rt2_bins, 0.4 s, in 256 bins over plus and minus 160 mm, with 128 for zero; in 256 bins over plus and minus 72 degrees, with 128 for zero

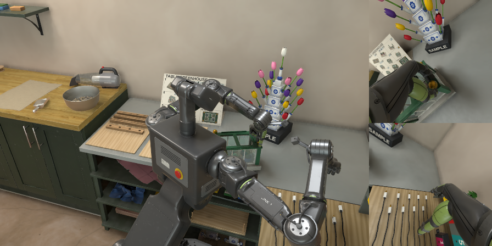R 333 -419 254, 0 0 -100, 100 0 0, 96, tips 15 -12 123, 21 106 124, 4 106 125, -13 107 122, -28 104 102. L 460 -60 170, 1 -1 -100, -76 -64 0, 29, tips 16 -25 124, 24 -69 125, 6 -69 125, -10 -40 66, -21 -39 59. Base. Camera -652 -740 1065, 57 63 -53, 74 -67 -1

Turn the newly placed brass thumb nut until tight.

0 128 128 128 128 128 128 0 128 128 128 128 128 128 128 128 128 128 128 128 128 128 128 128 128 127 128 129 149 179 128 128 128 128 128 128 128 128 128 128 128 128 128 128 128 128 128 128
